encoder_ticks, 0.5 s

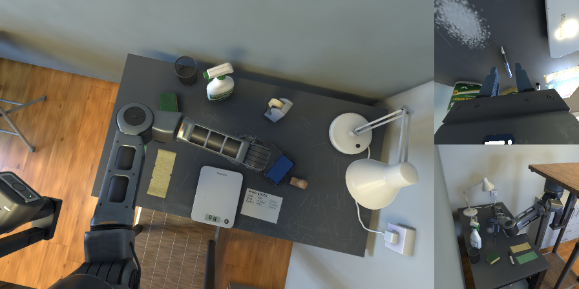R joints -16 71 103 112 118 111 13, 698 -198 63, 15 40 -90, -94 35 0, 36. Torso joints 448. Camera 616 -176 1000, 8 1 -100, 21 -98 0
1863,2852,3216,3317,3394,3307,2194,36,448

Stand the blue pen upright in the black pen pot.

1864,2867,3252,3304,3391,3265,2190,26,448
